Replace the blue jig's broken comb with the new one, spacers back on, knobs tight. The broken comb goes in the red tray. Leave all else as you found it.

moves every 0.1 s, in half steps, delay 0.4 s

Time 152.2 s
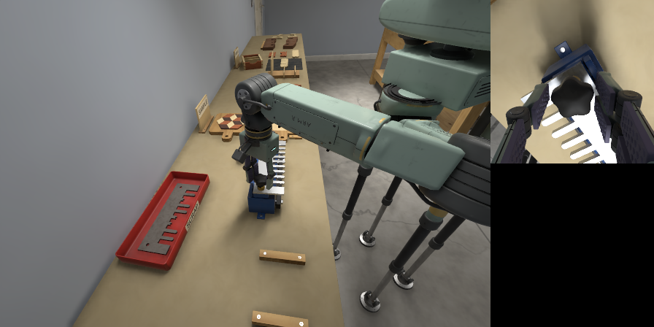C540 R503607360500600500418500558047e570554301

R500498500500454500500
hold
hold
R500500500500500500460
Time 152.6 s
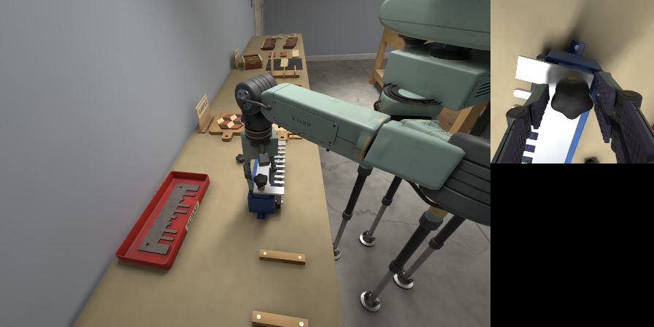C540 R503607360500600500402500480047e571552301

R500500500500500500460
R500500500500500500460
R500500500500500500460
R500500500500500500490
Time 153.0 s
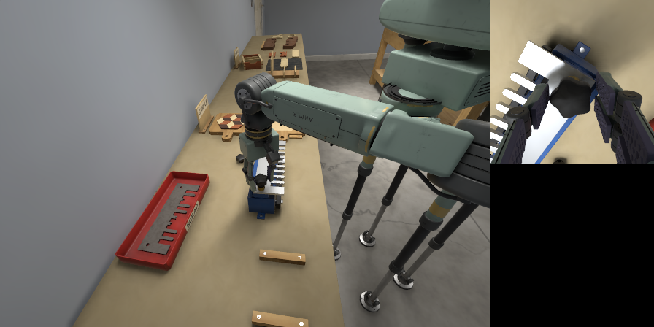C540 R503607360500600500408500460047e572549302

R500500500500500500490
R500500500500500500490
hold
hold
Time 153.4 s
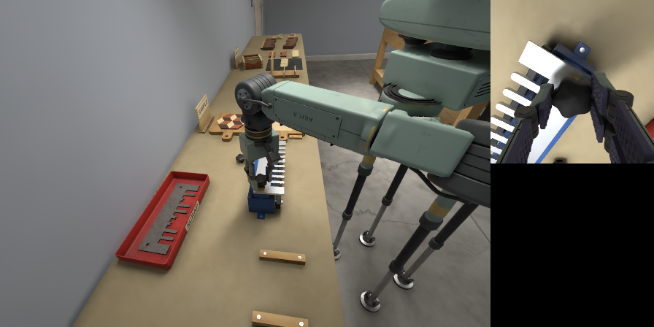C540 R503607360500600500408500460036e572549302

hold
R500500500500546500500e490526491
R500500500500590500500
R500500500500612500500
R500500500500614500500
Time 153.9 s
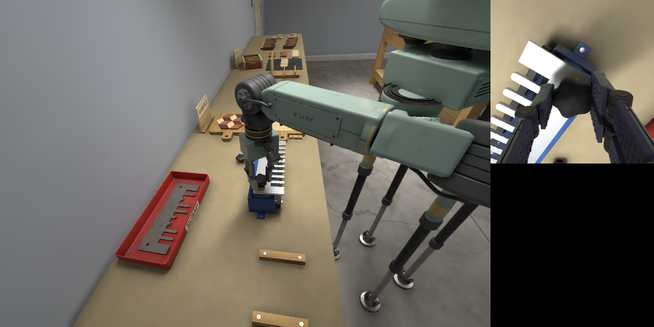C540 R503607360500600500408500460036e572549302

R500500500500614500500e481550491
R500500500500616500500
R500500500500614500500e495514498
R502500499500616500500e502500499
